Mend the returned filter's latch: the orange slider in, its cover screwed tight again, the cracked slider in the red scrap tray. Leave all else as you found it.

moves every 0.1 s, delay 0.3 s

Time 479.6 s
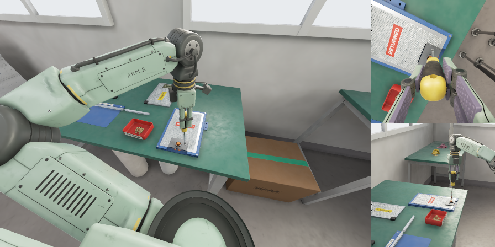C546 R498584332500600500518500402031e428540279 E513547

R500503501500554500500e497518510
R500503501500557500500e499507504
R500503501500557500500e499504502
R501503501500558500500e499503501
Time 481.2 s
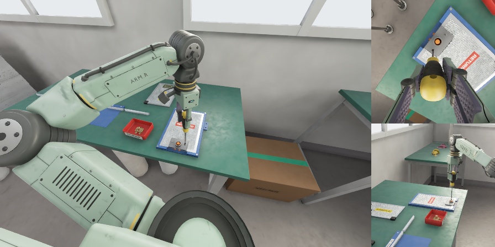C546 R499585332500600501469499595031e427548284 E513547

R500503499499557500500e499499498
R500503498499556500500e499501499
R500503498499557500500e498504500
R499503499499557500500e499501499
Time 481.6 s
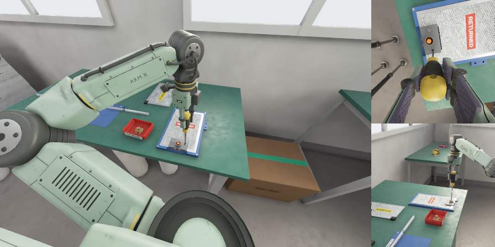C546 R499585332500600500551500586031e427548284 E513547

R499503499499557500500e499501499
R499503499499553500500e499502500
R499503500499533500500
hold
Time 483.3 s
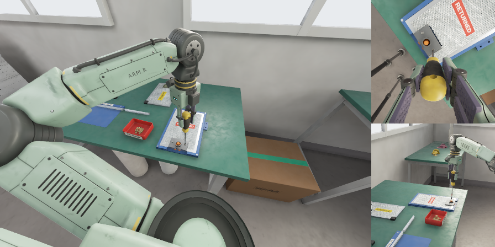C546 R499584332500600500556500583031e428541280 E513547

R500500500500443500500e500501501
R500500501500443500500e499503502
R499500501500443500500e500500500
R499500501500443500500e500499499
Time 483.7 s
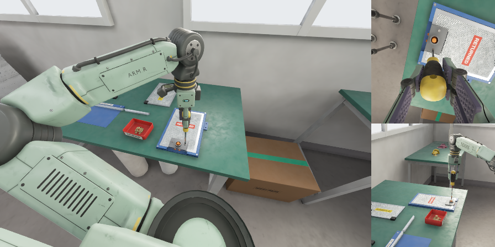C546 R499584332500600500484500599031e428540280 E513547

R499499500500444500500e500501500
R499499500500444500500e499503501
R499500500500444500500e500500500
R500500500500444500500e500497498
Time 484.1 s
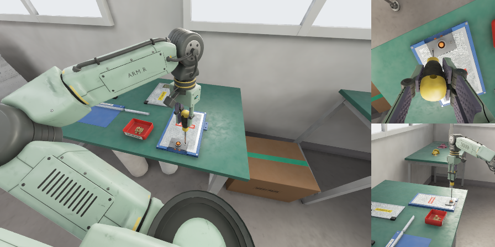C546 R499584333500600500410500543031e428541280 E513547

R500500500500443500500e500499499
R499500499500444500500e498504501
R499500499500444500500e499502500
R500500499500444500500e500497497
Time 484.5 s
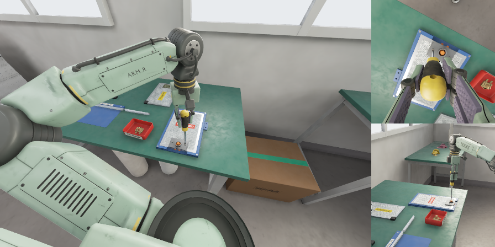C546 R499584333500600500408500460031e428541279 E513547

R500500499500446500500e499502500
R500499500500466500500e498506503
hold
R500500500
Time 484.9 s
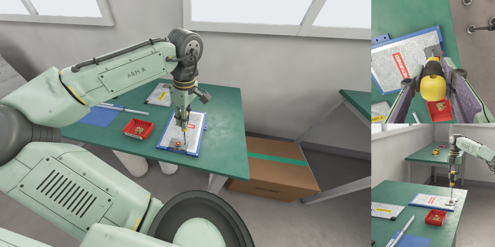C546 R498584332500600500469500405031e427541279 E513547

R500500500500500500500
hold
R499500500
R499501500
R499503500
R500506500500504500500
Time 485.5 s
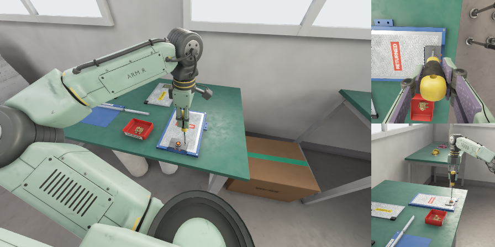C546 R498584332500600500478500403031e427542280 E513547

R500504500500523500500
R501503501500545500500e498518512
R501503501500556500500e499512508
R501503501500557500500e500503502
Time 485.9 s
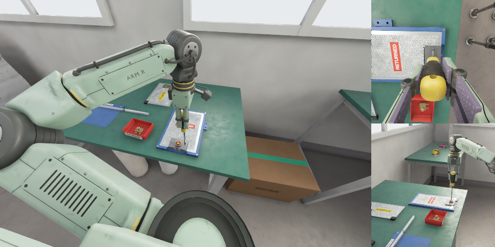C546 R498585332500600500471500404031e426545281 E513547

R501503500500556500500e500500500
R501503500500557500500e499505502
R501503500500558500500e499504502
R501503500500557500500e500503502
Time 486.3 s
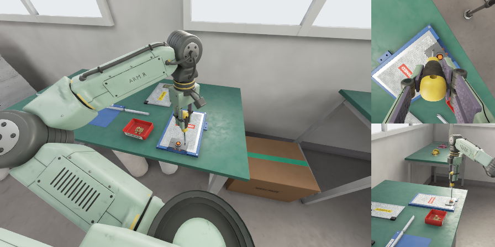C546 R498585333500600500411500454031e427547283 E513547

R502503499500558500500e500503502
R502503499500557500500e500500500
R501503499499557500500e499500499
R501503499499557500500e499503501
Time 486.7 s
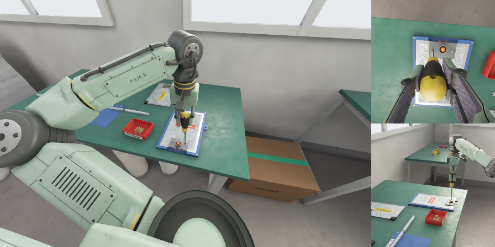C546 R499585333500600500407500538031e427549284 E513547

R501503498499558500500e499502500
R500503498499557500500e499500498
R500503498499556500500e499503500
R500503498499557500500e500502501
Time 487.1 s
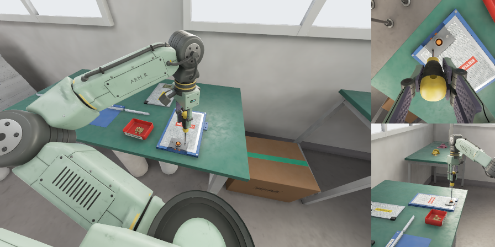C546 R499585332500600501458499591031e427549284 E513547

R499503499499557500500e500499499
R499503499499557500500e500501500
R499503499499557500500e499503500
R499503499499557501500e500499499
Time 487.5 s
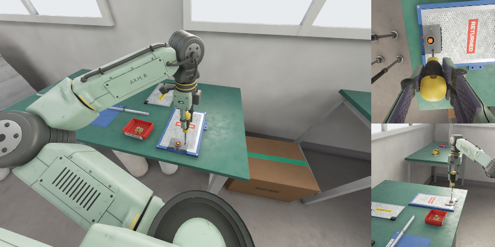C546 R499585332500600501541499591031e426549284 E513547

R499503499499556501500e499500499
R498503499499553501500e499503501
R499503500499534500500
R499503500
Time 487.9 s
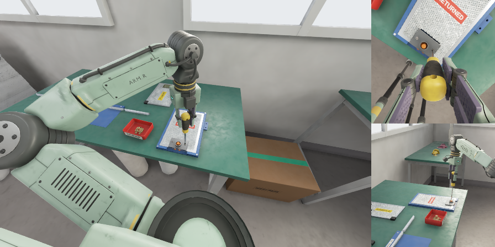C546 R499585332500600501598500518031e426549283 E513547

R500503500499502501500
hold
R499502500e500497498
R499499500
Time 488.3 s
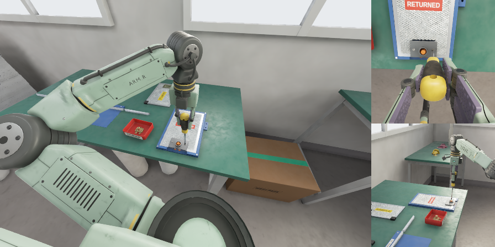C546 R499586332500600501598500478031e426550284 E513547

R500496499499496500500
R501496499500477501500e503484493
R501498500500455501500e505472485
R501499501500446500500e503481489
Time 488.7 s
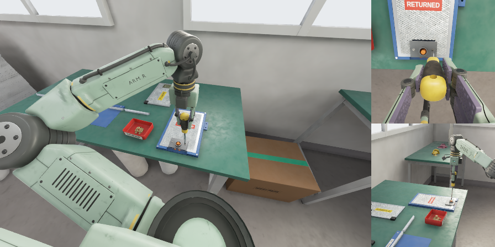C546 R499585332500600500598500479031e426549284 E513547

R501499501500445499500e501492495
R501500501500443500500e501495498
R501500501500443500500e501498500
R501500501500444500500e499504503
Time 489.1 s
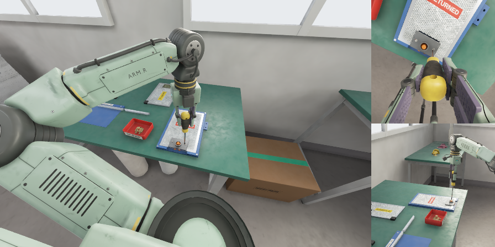C546 R499584332500600500590500543031e428541280 E513547

R500500501500444500500e500502502
R500500501500444500500e501498499
R499499501500443500500e500500500
R499499501500444500500e499504503
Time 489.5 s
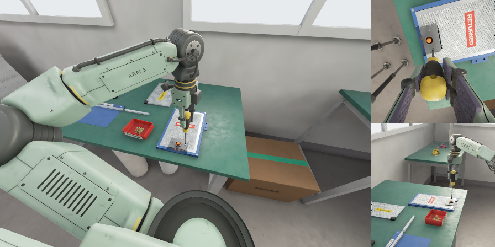C546 R499584332500600500527500596031e428541280 E513547

R499500501500444500500e500501501
R499500501500443500500e501498498
R499500500500444500500e500500499
R499500500500444500500e500500500
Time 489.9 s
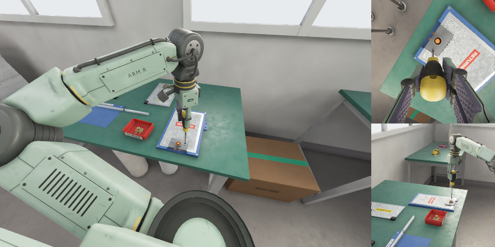C546 R499584332500600500454500589031e428542280 E513547

R499500500500444500500e500497498
R499500500500444500500e500499498
R499500500500443500500e499504501
R499499500500444500500e499503501
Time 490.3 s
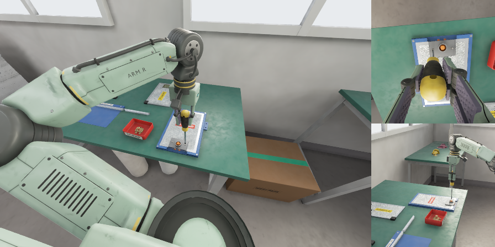C546 R499584333500600500401500513031e428541279 E513547

R499499499500444500500e500497497
R499500499500443500500e499499498
R499501499500448500500e499501499
R500504499500467500500
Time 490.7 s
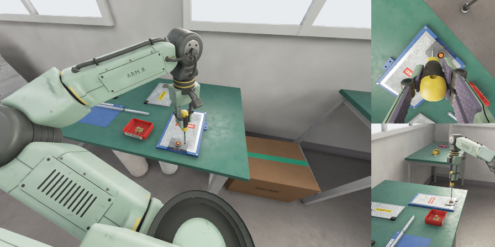C546 R498584333500600500426500433031e428541279 E513547

R500506499500493500500
R500504500500522500500
R500503501500545500500
R501503502500556500500e498519513
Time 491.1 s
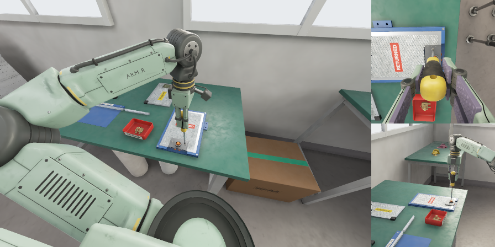C546 R498585332500600500477500403031e427541278 E513547

R501503501500557500500e499508505
R501503501500558500500e500504503
R501503501500559500500e500500500
R502503500500557500500e500504503
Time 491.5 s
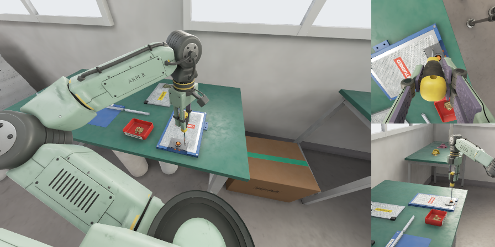C546 R498585333500600500423500436031e426548283 E513547

R502503499500556500500e500505503
R501503500499557500500e500500500
R501503500499558500500e500501501
R501503499499557500500e500502502
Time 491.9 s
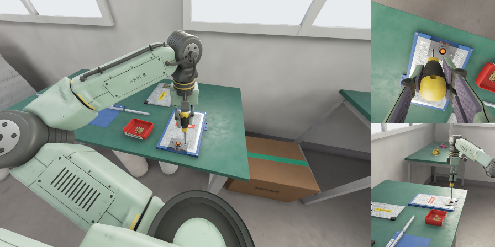C546 R499586333500600501400500507031e426549284 E513547

R501503498500558500500e501499500
R501503498500558500500e500499499
R501503499499557500500e500502502
R500503499499557500500e500502501
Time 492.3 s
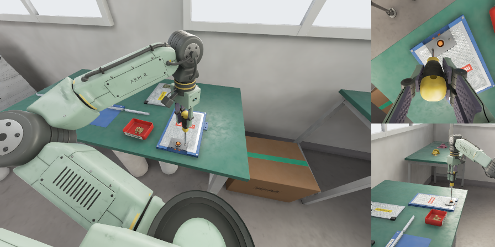C546 R499585333500600500448500586031e426549284 E513547

R500503498499558500500e500498498
R500503498500557500500e499503500
R499503498500557500500e499503500
R499503499499559500500e500498498
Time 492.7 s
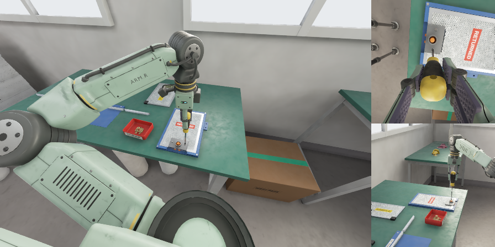C546 R499586332500600500532500595031e426548284 E513547

R499503499499557501500e500500500
R499503499500558501500e499504501
R499503500500553500500e499498497
R499503500499535500500e500495496
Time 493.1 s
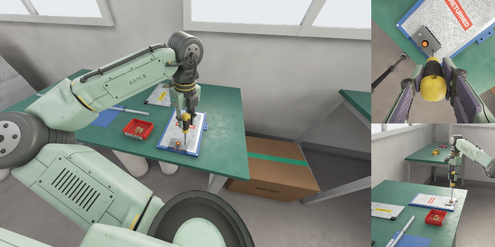C546 R499586332500600500592500538031e426549284 E513547

hold
R500503500500503500500
hold
hold
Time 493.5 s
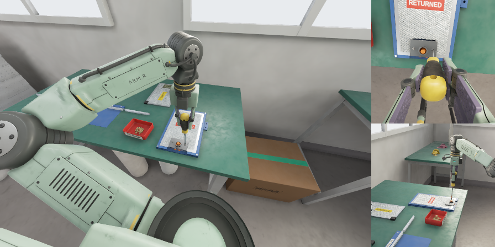C546 R499586332500600500598500479031e426548283 E513547

R500499500
R500496499500496500500
R500496499500476500500e503483491
R501498500500456500500e505476488
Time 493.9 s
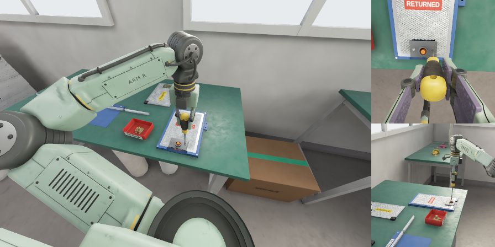C546 R499585331500600500597500478031e426548283 E513547

R502499501500446500500e504484493
R502500501500445500500e502497500
R501500501500444500500e500504504
R501500501500444500500e500501502
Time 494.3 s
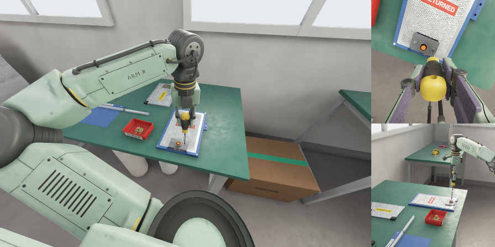C546 R499585331500600500594500533031e428541279 E513547

R500500501500443500500e501497499
R500500502500443500500e501499500
R500500502500445500500e500500501
R500500502500443500500e500501502
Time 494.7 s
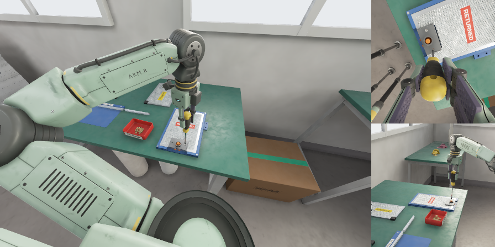C546 R499585332500600500536500593031e428541280 E513547

R499499501500443500500e500500500
R499499501500444500500e499502500
R499500501500444500500e499501500
R499500501500443500500e500497497
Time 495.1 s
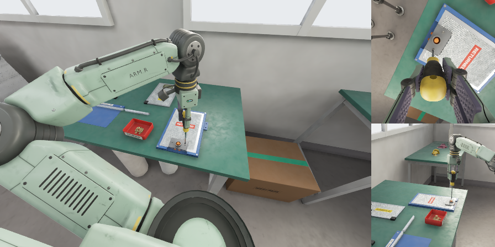C546 R499584333500600500454500589031e428541280 E513547

R498500501500443500500e499499498
R498500500500443500500e498505501
R498500500500444500500e498504500
R498500499500444500500e500498497
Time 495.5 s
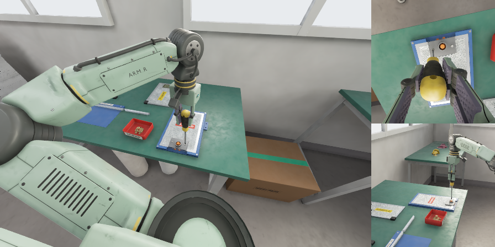C546 R499585333500600500403500523031e428541280 E513547

R499499499500443500500e499499497
R499499499500443500500e499501499
R499500499500444500500e500497497
R499501499500448500500e499500498
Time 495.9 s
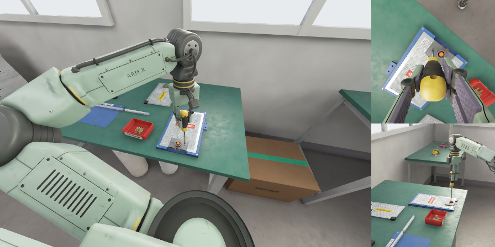C546 R498584333500600500419500441031e427541279 E513547

R500503499500467500500
R500506500500493500500
R500505500500522500500e497511506
R500503501500545500500e497519512
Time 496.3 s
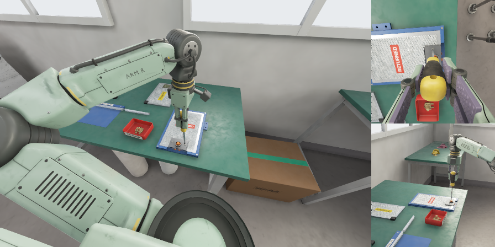C546 R498585332500600500476500403031e427541278 E513547

R501503502500554500500e498522515
R501503501500558500500e499514510
R502503501500557500500e500502502
R502503500500557500500e500505504
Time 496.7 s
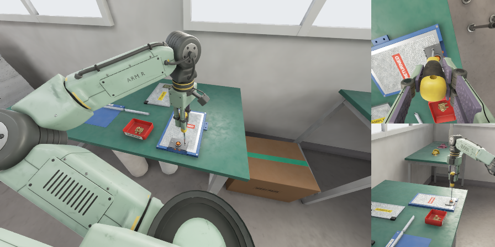C546 R498586333500600500429500429031e426547283 E513547

R502503500500557500500e500504503
R502503500500558500500e500501501
R502503500500558500500e500503502
R502503499499558500500e500501501
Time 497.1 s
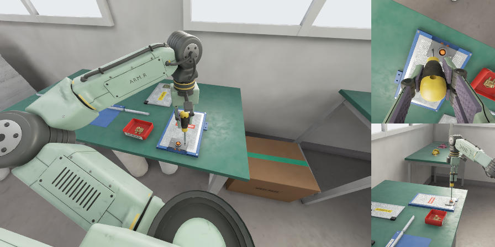C546 R499586333500600500400500507031e426549284 E513547

R502503499499557500500e500498499
R501503498499557500500e500500500
R501503498499557500500e499503501
R501503498499558500500e499500499
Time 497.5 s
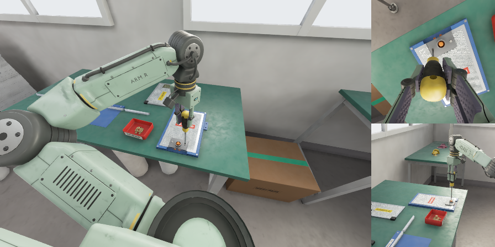C546 R499586333500600500440500580031e427548284 E513547

R500503498499558500500e499499498
R500503498499558500500e499502500
R500503498499558500500e499501499
R499503498500557500500e499501498
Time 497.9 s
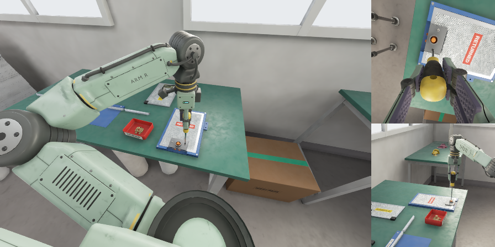C546 R499586332500600500520500598031e427548284 E513547

R499503498500559500500e498503499
R499503499499557500500e499502500
R499503499499557500500e499500498
R498503499500553500500e499506501
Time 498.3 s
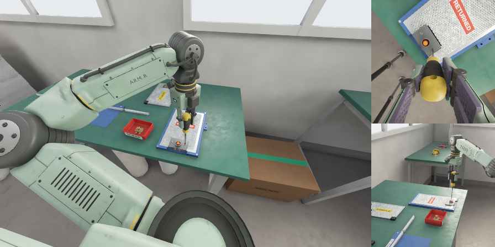C546 R499586332500600501588500548031e426549284 E513547

R499503500500534500500
R500503500499512500500
R500503500
hold
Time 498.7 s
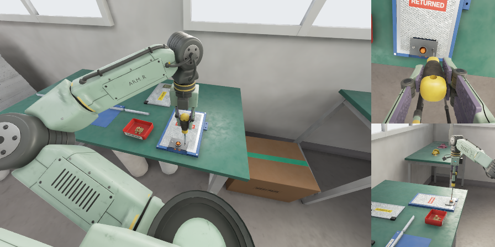C546 R499586331500600501598500483031e426549284 E513547

R500502500
R500499500
R500496500500497500500e501493497
R501496499500477500500e502483491
R501498499500455500500e504473485
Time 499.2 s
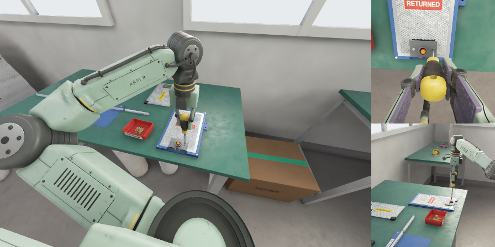C546 R499586331500600500598500478031e426551284 E513547

R502500501500445500500e505476487
R502499501500444500500e504485493
R501499501500443500500e502495499
R501500501500443500500e500503504
